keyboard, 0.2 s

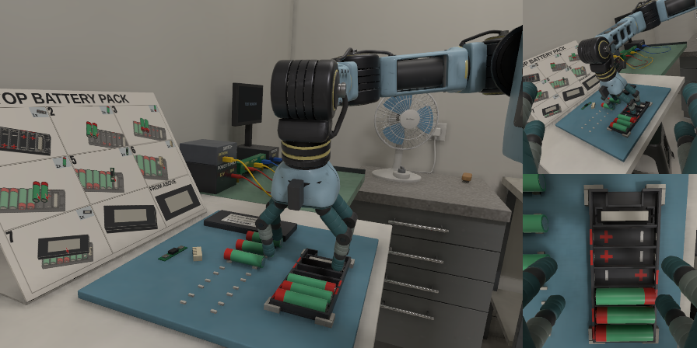R 71 208 471, 10 97 24, 93 0 -38, 83, tips 19 -50 131, 19 49 131, -19 48 131, -19 -48 132. L 172 -13 149, -29 7 95, 93 26 26, 112, tips 19 66 131, 19 -66 131, -19 -66 131, -19 66 131. Base. Camera 276, 1 22 98, 100 -4 0

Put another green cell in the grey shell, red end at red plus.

R> a30 r5 w26
